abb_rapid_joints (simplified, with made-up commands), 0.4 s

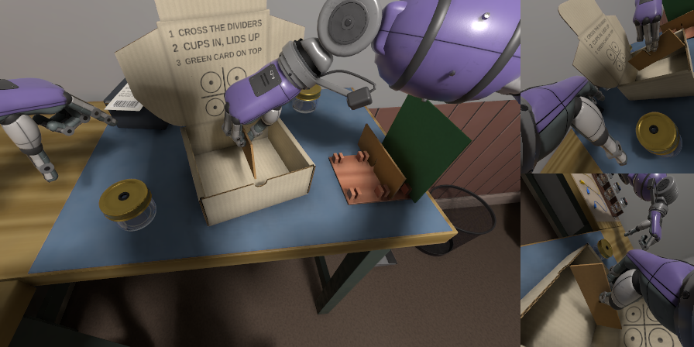R joints 115 46 -85 107 109 -52 -56, 490 -28 126, 34 16 -93, -26 96 7, 0, tips 16 40 124, 23 54 125, 8 52 125, -10 43 56. L joints 76 77 -38 126 81 -58 7, 472 228 152, 21 -7 -98, -77 61 -21, 72, tips 15 12 123, 16 -105 124, 6 -43 75, -10 -40 66. Torso joints 439. Base. Camera 161 -10 396, 66 -9 -75, -13 -99 0
T_ROB_R: MoveAbsJ [115.0,45.6,-85.1,107.0,109.1,-51.6,-56.1], v10, fine, tool0;
T_ROB_R: g_MoveTo 0.0;
T_ROB_R: Set_thumb [16.2,39.5,123.5];
T_ROB_R: Set_index [23.4,53.7,124.7];
T_ROB_R: Set_middle [8.2,51.6,125.3];
T_ROB_R: Set_ring [-9.9,42.7,55.8];
T_ROB_L: MoveAbsJ [75.9,77.0,-37.6,125.9,81.4,-58.0,7.4], v10, fine, tool0;
T_ROB_L: g_MoveTo 71.6;
T_ROB_L: Set_thumb [15.1,12.3,123.0];
T_ROB_L: Set_index [15.6,-105.3,123.8];
T_ROB_L: Set_middle [6.1,-43.4,74.6];
T_ROB_L: Set_ring [-9.9,-39.8,66.0];
Set_torso [438.6];
Set_base [0.0,0.0,0.0];

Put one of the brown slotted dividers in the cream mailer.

T_ROB_R: MoveAbsJ [110.7,45.8,-88.4,107.1,105.9,-46.7,-58.5], v150, fine, tool0;
T_ROB_R: g_MoveTo 0.4;
T_ROB_R: Set_thumb [15.7,56.5,116.5];
T_ROB_R: Set_index [21.9,46.4,121.6];
T_ROB_R: Set_middle [5.8,41.8,120.1];
T_ROB_L: g_MoveTo 71.5;
T_ROB_L: Set_thumb [15.0,12.0,123.1];
T_ROB_L: Set_index [15.5,-105.5,124.2];
T_ROB_L: Set_middle [6.3,-43.6,74.6];
T_ROB_L: Set_ring [-9.8,-39.8,65.9];
